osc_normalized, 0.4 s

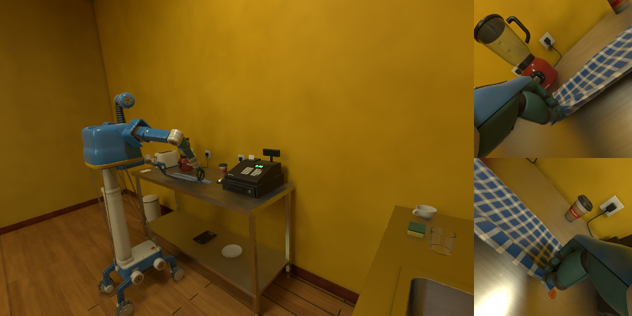R 484 -387 54, -14 -1 -99, 99 7 -14, 0, tips 15 31 124, 21 46 124, 3 46 124. L 446 144 55, 24 2 -97, -97 -7 -24, 0, tips 14 -40 125, 22 -50 125, 4 -53 125. Base. Camera -688 -1903 656, 72 65 -22, 66 -75 -6

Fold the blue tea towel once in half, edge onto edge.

[-0.194, -0.014, -0.152, -0.008, 0.122, -0.001, 1.00, 0.000, 0.000, 0.000, 0.000, 0.000, 0.000, 0.000, 0.000, 0.000, -0.196, -0.013, -0.152, 0.000, 0.000, 0.000, 1.00, 0.000, 0.000, 0.000, 0.000, 0.000, 0.000, 0.000, 0.000, 0.000, 0.000, 0.000, 0.000]
